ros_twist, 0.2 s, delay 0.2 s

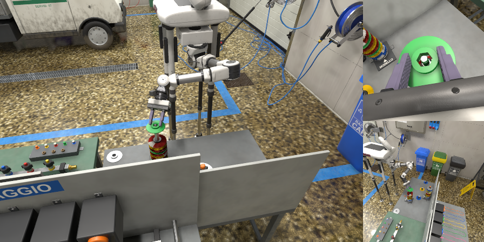R 714 -343 334, 70 -35 -62, -45 -89 0, 43. Base. Camera 1588 -380 1079, -75 15 -65, 21 98 -2

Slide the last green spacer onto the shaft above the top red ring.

twist: {linear: {x: 0.001, y: 0.003, z: -0.083}, angular: {x: 0.00, y: 0.00, z: 0.00}}
gripper: {position: 0.033}
cmd_vel: {linear: {x: 0.000, y: 0.000}, angular: {z: 0.00}}
